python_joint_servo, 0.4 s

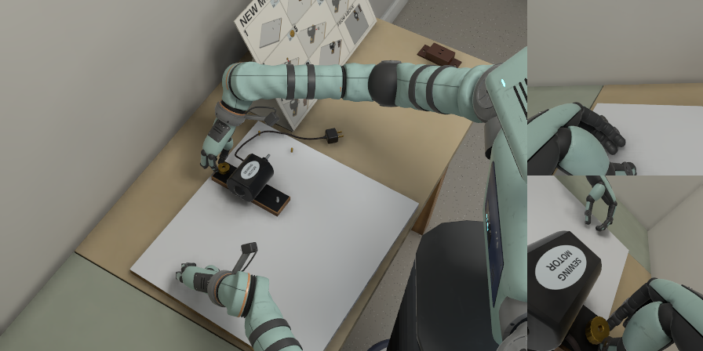R joints 41 43 -17 68 97 -79 -26, 584 -306 49, 1 1 -100, 61 79 2, 2, tips 8 27 104, 14 45 105, 5 38 64. L joints 58 20 -63 72 32 -42 105, 586 -68 32, 6 -62 -78, -100 -8 -2, 19, tips 12 -23 104, 17 -55 105, 3 -55 104. Torso joints 223. Base. Camera 392 618 1336, 6 -58 -82, -99 -10 0
right.servo_j([0.717, 0.752, -0.300, 1.191, 1.700, -1.372, -0.461])
right.gripper.move(0.002)
right.move_thumb(0.008, 0.027, 0.104)
right.move_index(0.014, 0.045, 0.105)
right.move_middle(0.005, 0.038, 0.064)
left.servo_j([1.015, 0.351, -1.094, 1.251, 0.553, -0.734, 1.839])
left.gripper.move(0.019)
left.move_thumb(0.012, -0.023, 0.104)
left.move_index(0.017, -0.055, 0.105)
left.move_middle(0.003, -0.055, 0.104)
torso.move(0.223)
base.move(0.000, 0.000, 0.000)

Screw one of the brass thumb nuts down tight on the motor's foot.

right.servo_j([0.719, 0.751, -0.302, 1.188, 1.701, -1.374, -0.457])
right.gripper.move(0.017)
right.move_thumb(0.013, 0.014, 0.105)
right.move_index(0.013, 0.053, 0.106)
left.servo_j([1.018, 0.336, -1.108, 1.204, 0.565, -0.706, 1.823])
left.gripper.move(0.030)
left.move_middle(-0.001, -0.076, 0.110)
